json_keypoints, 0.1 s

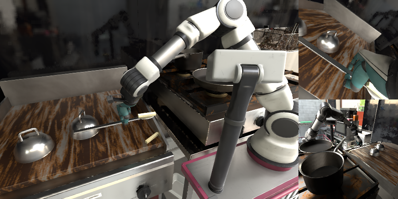R 561 435 91, -7 5 -100, 100 6 -7, 6, tips 18 32 107, 18 60 108, 7 44 63, -10 42 56. Camera -6 533 497, 83 -32 -46, -36 -93 -1
{"arm": {"points": [569.7, 429.0, 210.4, 548.5, 434.1, 91.7, 574.0, 435.7, 90.0], "thumb": [18.2, 31.6, 106.9], "index": [18.0, 60.1, 108.0], "middle": [6.6, 44.3, 63.5], "ring": [-10.2, 42.4, 56.4]}}

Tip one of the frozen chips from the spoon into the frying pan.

{"arm": {"points": [573.0, 417.3, 239.0, 553.7, 421.8, 120.2, 573.6, 423.1, 118.7], "thumb": [18.7, 41.1, 102.0], "index": [20.1, 50.2, 103.3], "middle": [6.6, 44.3, 63.4], "ring": [-10.1, 42.0, 56.6]}}
